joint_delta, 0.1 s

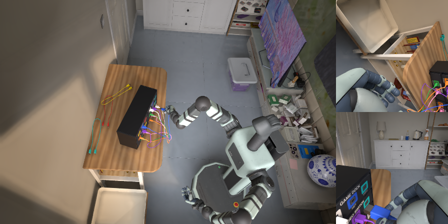R joints 140 15 -5 115 62 3 121, 433 -520 246, 54 -50 -67, -67 -75 2, 5, tips 14 27 104, 13 52 105, 6 37 53, -8 36 47. L joints 121 25 2 115 -49 -1 59, 467 62 187, 3 -100 8, -50 5 87, 24, tips 12 -21 104, 18 -58 106, 3 -57 105, -10 -58 102. Torso joints 713. Base. Camera 766 369 1658, -21 -51 -83, -95 30 5

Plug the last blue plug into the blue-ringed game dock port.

R417516474420509492516495t500506499i501495499m500500500r500500501 L500500500501500500499499t500500500i500500500m500500500r500500500 B500500500
